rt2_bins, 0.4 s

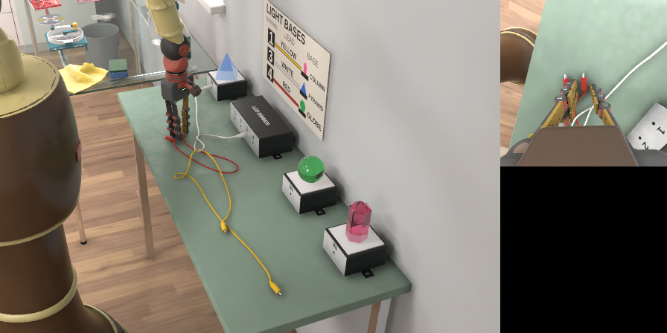R 432 366 26, 0 1 -100, 71 70 0, 28. Base. Camera 505 -1249 1026, 7 81 -58, 100 -8 1

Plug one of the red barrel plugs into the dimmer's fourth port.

0 127 128 125 127 129 128 255 128 128 128
